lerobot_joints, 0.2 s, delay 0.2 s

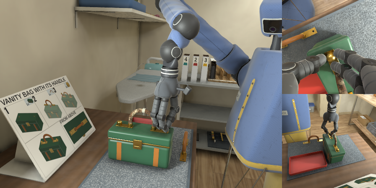R joints 127 -3 -97 111 -67 32 152, 487 256 164, 0 1 -100, 56 83 0, 11, tips 0 -17 176, 15 19 178, -15 14 178. Torso joints 488. Camera 497 1051 496, 10 -96 -27, -99 -12 5
{"j1.pos": 127.5, "j2.pos": -2.7, "j3.pos": -96.8, "j4.pos": 110.7, "j5.pos": -66.9, "j6.pos": 31.6, "j7.pos": 151.7, "grip.pos": 7, "thumb_x.pos": 0.0, "thumb_y.pos": -17.3, "thumb_z.pos": 176.3, "index_x.pos": 15.2, "index_y.pos": 18.7, "index_z.pos": 178.2, "middle_x.pos": -15.2, "middle_y.pos": 14.2, "middle_z.pos": 178.0, "t1.pos": 488.0}

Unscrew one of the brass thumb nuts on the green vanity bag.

{"j1.pos": 130.7, "j2.pos": -3.0, "j3.pos": -100.1, "j4.pos": 111.0, "j5.pos": -62.1, "j6.pos": 33.0, "j7.pos": 115.1, "grip.pos": 0, "thumb_x.pos": 0.0, "thumb_y.pos": -8.9, "thumb_z.pos": 172.9, "index_x.pos": 15.2, "index_y.pos": 11.4, "index_z.pos": 175.7, "middle_x.pos": -15.2, "middle_y.pos": 7.1, "middle_z.pos": 175.4, "t1.pos": 488.1}
